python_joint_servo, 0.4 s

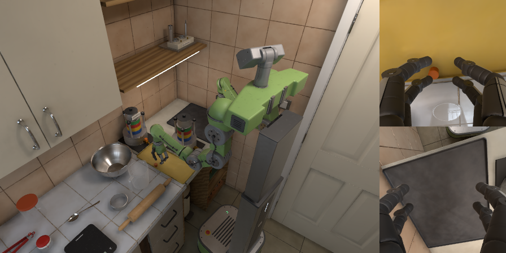R joints 15 -28 90 55 112 157 11, 445 -295 190, 0 0 -100, 8 100 0, 105, tips 19 -61 146, 18 61 146, -18 61 147, -18 -61 147. L joints 8 -3 40 70 127 138 121, 500 259 62, -1 0 -100, -100 -3 1, 34, tips 18 25 146, 18 -25 146, -18 -25 147, -18 25 146. Torso joints 840. Base. Camera -390 875 1221, 54 -55 -63, -71 -71 0
right.servo_j([0.259, -0.491, 1.567, 0.953, 1.946, 2.747, 0.197])
right.gripper.move(0.105)
right.move_thumb(0.019, -0.061, 0.146)
right.move_index(0.018, 0.061, 0.146)
right.move_middle(-0.018, 0.061, 0.147)
right.move_ring(-0.018, -0.061, 0.147)
left.servo_j([0.146, -0.048, 0.702, 1.223, 2.223, 2.415, 2.104])
left.gripper.move(0.034)
left.move_thumb(0.018, 0.025, 0.146)
left.move_index(0.018, -0.025, 0.146)
left.move_middle(-0.018, -0.025, 0.147)
left.move_ring(-0.018, 0.025, 0.146)
torso.move(0.840)
base.move(0.000, 0.000, 0.000)

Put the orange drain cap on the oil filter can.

right.servo_j([0.259, -0.494, 1.570, 0.954, 1.945, 2.748, 0.196])
right.gripper.move(0.106)
right.move_thumb(0.018, -0.061, 0.146)
right.move_index(0.018, 0.061, 0.147)
right.move_ring(-0.018, -0.062, 0.147)
left.servo_j([0.162, 0.050, 0.630, 1.168, 2.259, 2.353, 2.191])
left.move_thumb(0.019, 0.025, 0.146)
left.move_ring(-0.018, 0.024, 0.147)
